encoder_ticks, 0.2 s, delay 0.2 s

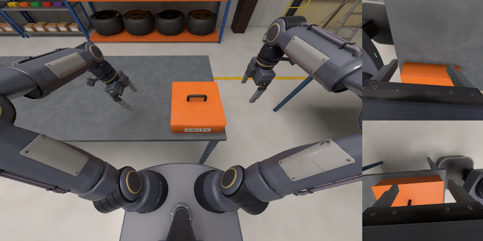R joints 30 14 40 83 -29 89 -81, 439 -297 1069, 0 0 -100, -100 -1 0, 110. L joints 18 14 16 92 -4 74 -91, 443 237 1011, 0 -34 -94, 100 1 0, 110. Torso joints 452. Base. Head 0 58. Camera 41 0 1451, 53 0 -85, 0 -100 0
2389,2208,2498,2996,1721,3066,1131,110,2250,2210,2232,3095,2000,2890,1017,110,452,0,0,2048,2047,2708

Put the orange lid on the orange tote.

done
